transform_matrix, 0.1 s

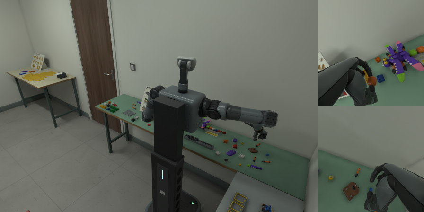R 498 -458 923, -1 0 -100, 91 -42 -1, 13, tips 17 26 107, 26 67 109, 6 44 75, -13 41 67. L 475 164 903, 0 0 -100, -95 -32 0, 11, tips 17 -27 108, 26 -64 109, 6 -45 63, -14 -43 56. Base. Camera -989 -594 1889, 71 54 -46, 60 -80 0
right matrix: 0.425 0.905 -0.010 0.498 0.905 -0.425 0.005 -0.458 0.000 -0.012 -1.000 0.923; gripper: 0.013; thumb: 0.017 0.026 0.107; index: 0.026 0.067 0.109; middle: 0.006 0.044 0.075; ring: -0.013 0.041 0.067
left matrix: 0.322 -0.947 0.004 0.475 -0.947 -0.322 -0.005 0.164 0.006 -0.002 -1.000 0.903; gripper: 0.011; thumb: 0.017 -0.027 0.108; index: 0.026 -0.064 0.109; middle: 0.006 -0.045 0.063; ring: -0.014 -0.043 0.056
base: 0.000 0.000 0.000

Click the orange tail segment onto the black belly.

right matrix: 0.425 0.905 -0.010 0.498 0.905 -0.425 0.005 -0.457 0.000 -0.011 -1.000 0.923; thumb: 0.017 0.025 0.108
left matrix: 0.312 -0.950 0.009 0.476 -0.950 -0.312 -0.011 0.154 0.013 -0.005 -1.000 0.904; gripper: 0.000; thumb: 0.019 -0.034 0.106; index: 0.025 -0.056 0.105
